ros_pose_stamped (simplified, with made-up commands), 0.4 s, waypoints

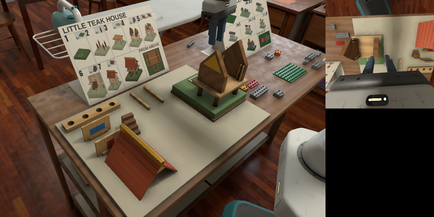R 471 -137 302, -10 4 -99, 37 93 1, 32. Base. Camera 346 620 651, 27 -71 -66, -92 -40 5
pose: {position: {x: 0.4707, y: -0.1369, z: 0.3024}, orientation: {x: -0.189, y: -0.980, z: -0.013, w: 0.053}}
gripper: {position: 0.0317}
base: {forward: 0.0000, left: 0.0000, turn_left: 0.000}

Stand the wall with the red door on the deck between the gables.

pose: {position: {x: 0.5334, y: -0.0390, z: 0.2609}, orientation: {x: 0.031, y: -0.999, z: -0.012, w: 0.040}}
gripper: {position: 0.0217}
